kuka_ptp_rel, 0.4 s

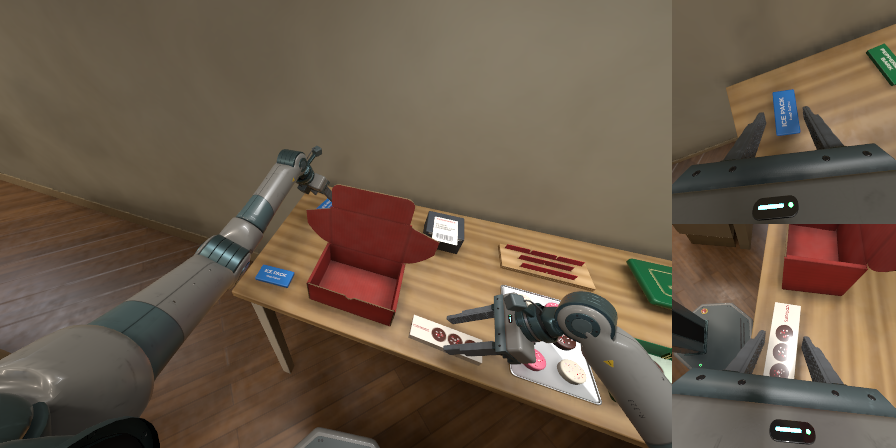R joints 4 45 -11 129 -108 85 -36, 432 -224 48, 13 56 -82, 97 -23 0, 68. L joints 53 13 -25 60 -147 72 -9, 887 187 76, 53 -23 -82, -40 -91 0, 70. Torso joints 787. Base. Camera 137 13 666, 71 12 -70, 17 -99 0

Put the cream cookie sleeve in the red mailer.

R: PTP_REL {A1 -0.89, A2 -0.90, A3 -1.21, A4 -1.70, A5 -1.58, A6 -1.45, A7 -1.71}
R: GRIP(63.6)
